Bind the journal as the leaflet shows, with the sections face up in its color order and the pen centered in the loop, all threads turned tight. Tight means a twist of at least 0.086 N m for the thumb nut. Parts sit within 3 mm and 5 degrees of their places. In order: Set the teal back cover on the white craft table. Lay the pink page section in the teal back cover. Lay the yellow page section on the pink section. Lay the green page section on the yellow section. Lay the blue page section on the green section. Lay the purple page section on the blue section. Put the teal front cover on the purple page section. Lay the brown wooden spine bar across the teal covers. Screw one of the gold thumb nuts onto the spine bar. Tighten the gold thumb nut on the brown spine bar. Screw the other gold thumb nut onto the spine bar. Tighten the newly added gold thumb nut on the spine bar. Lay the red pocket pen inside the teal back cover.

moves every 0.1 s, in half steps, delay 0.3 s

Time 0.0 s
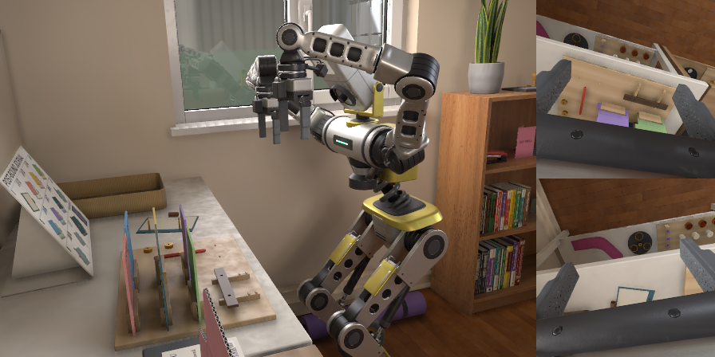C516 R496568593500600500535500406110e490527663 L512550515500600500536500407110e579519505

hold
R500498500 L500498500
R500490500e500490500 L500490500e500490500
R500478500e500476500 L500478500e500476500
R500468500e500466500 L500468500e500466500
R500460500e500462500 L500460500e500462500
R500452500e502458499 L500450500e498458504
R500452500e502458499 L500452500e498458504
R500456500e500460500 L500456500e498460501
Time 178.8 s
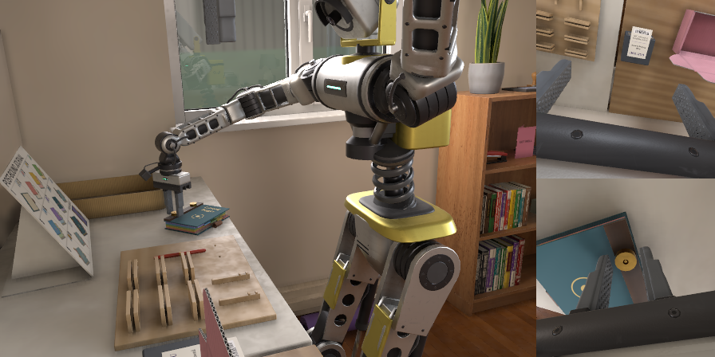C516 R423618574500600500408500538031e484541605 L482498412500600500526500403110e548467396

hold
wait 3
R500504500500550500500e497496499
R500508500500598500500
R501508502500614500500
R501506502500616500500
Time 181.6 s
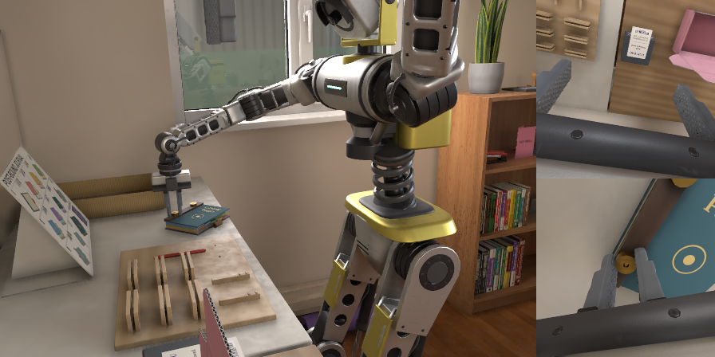C516 R423619575500600500598500522021e484542605 L482498412500600500526500403110e548467396

R501510497498524501500
hold
hold
R499510496498548501500
R499510496498588501500
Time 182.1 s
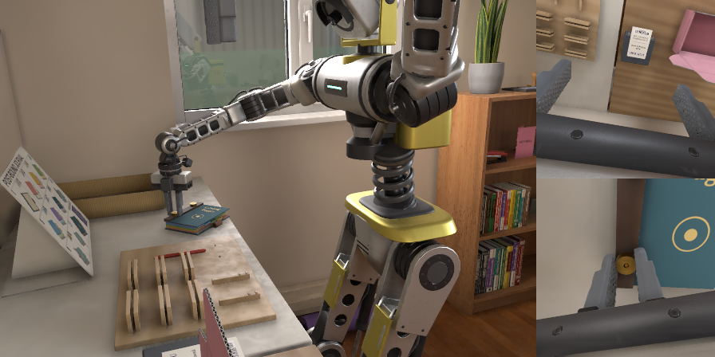C516 R423619575500600500598500478020e484543605 L482498412500600500526500403110e548467396

R501510497500566500500
hold
hold
hold
R501504502
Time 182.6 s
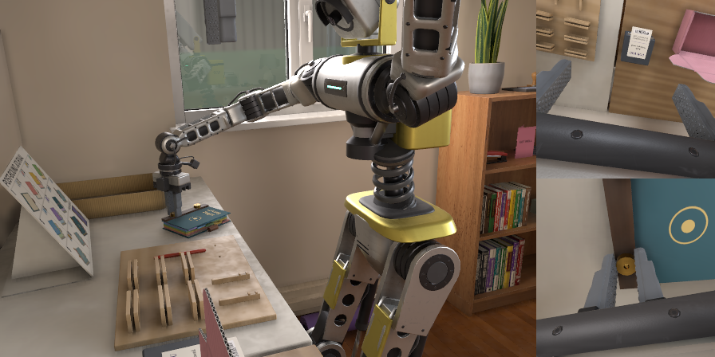C516 R423619574500600500580500440020e485543605 L482498412500600500526500403110e548467396

R501500502500502500516
R501498502
hold
hold
hold
hold
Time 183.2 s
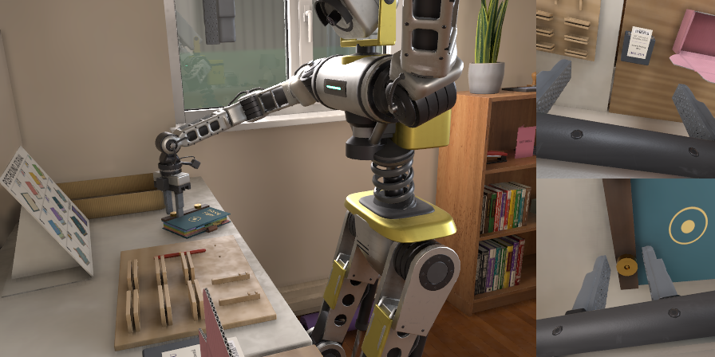C516 R423619574500600500579500439036e485543605 L482498412500600500526500403110e548467396

R500474500500498500500
R501450497500492500494
R502458482500472500500
R506480462500450500500
R510494439500430500500
R513498422502414499500
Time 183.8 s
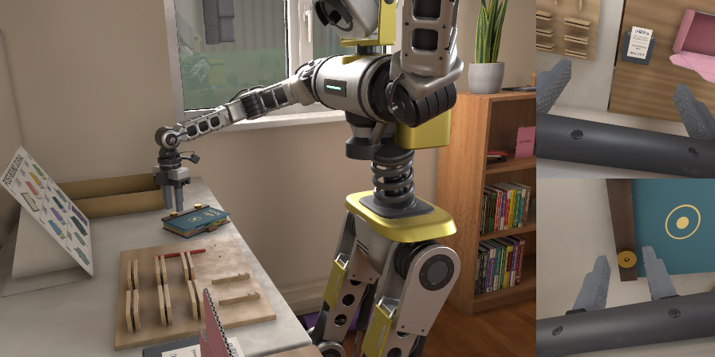C516 R423613574500600500581500441032e485541606 L482498412500600500526500403110e548467396

R517498412502406499500e470502469
R517498412500404500500e472504468
R517494417500402500500e475506469
R522492421500402500500
R522490421499402498500
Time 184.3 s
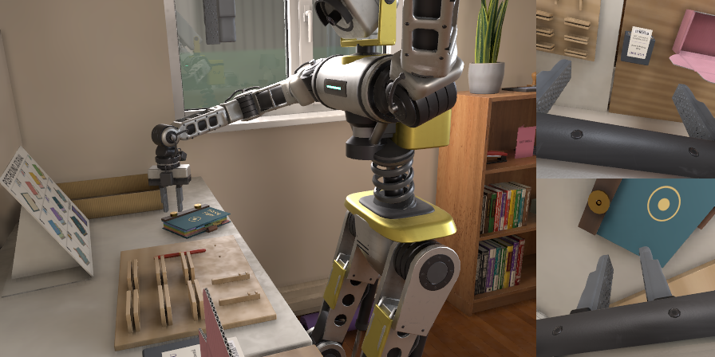C516 R426610554500600500599500516030e479542600 L482498412500600500526500403110e548467396

R525490421499402498500
R528490422500402500500
R526492423498404501500
R524494427500412500500
R522496435500424500500
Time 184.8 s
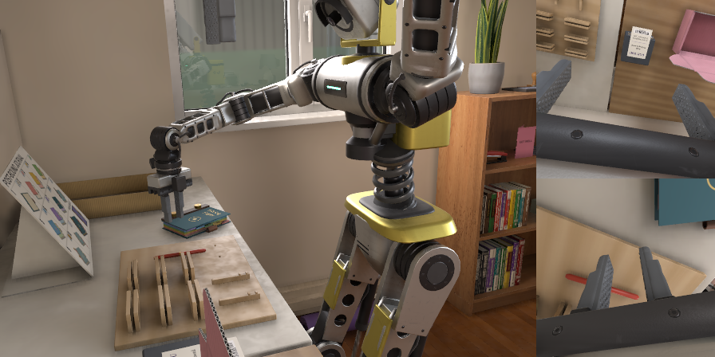C516 R432608532500600500545500589030e472543590 L482498412500600500526500403110e548467396

R517496449500440500500
R510498465500458500500
R505498482500478500500
hold
hold
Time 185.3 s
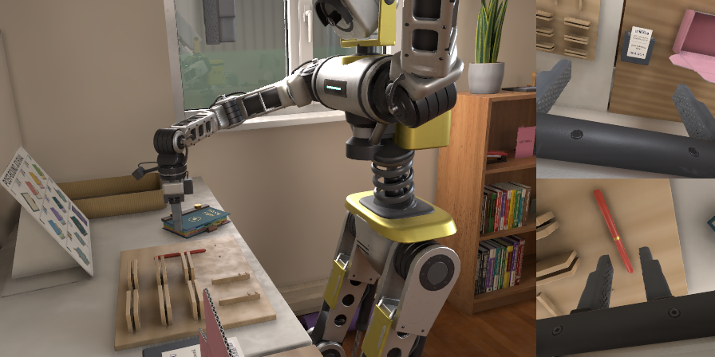C516 R438606516500600500479500598030e468544581 L482498412500600500526500403110e548467396

hold
R523524506498502501496
R546548515
R554558520499502498500
R549558516e516518518
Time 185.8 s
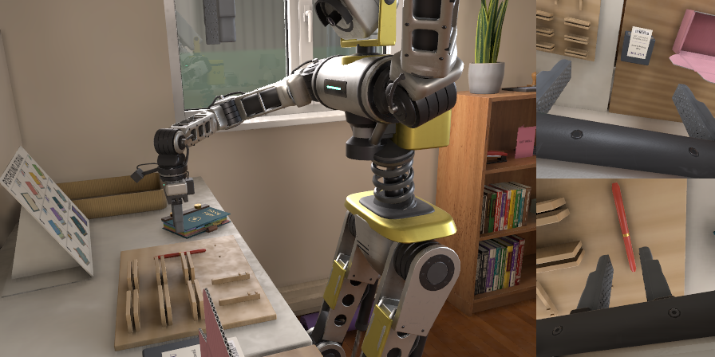C516 R440608514500600500470500595027e468545580 L482498412500600500526500403110e548467396

R533554510500502500500
R515546505
R505528504
R500510500
hold
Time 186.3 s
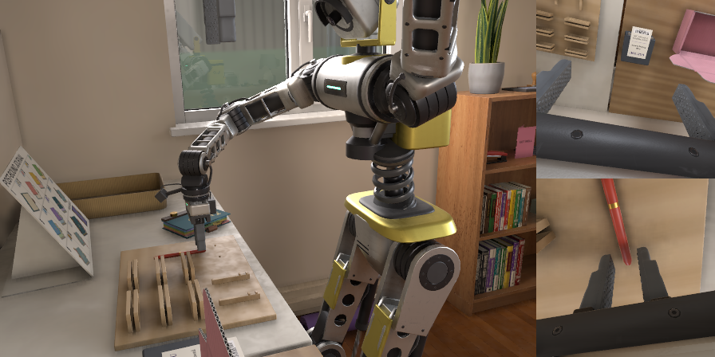C516 R451623517500600500471500596026e472550584 L482498412500600500526500403110e548467396

R500500500500500500474
hold
hold
hold
hold
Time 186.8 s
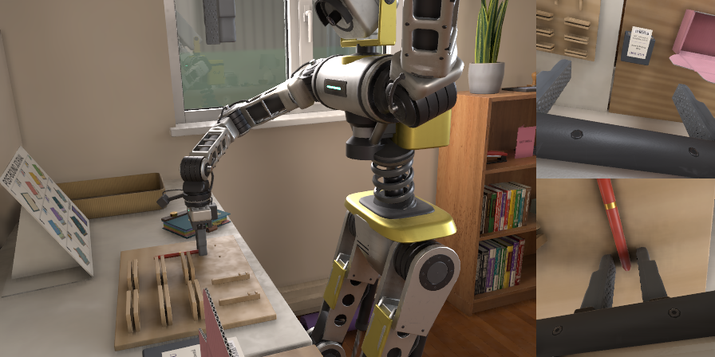C516 R451624517500600500471500596010e472551584 L482498412500600500526500403110e548467396

hold
R502468503500496500500
R503440512500492500500
R507454533500482500500
R515486555502474499500
R518496565500476500500
R520496571500482500500
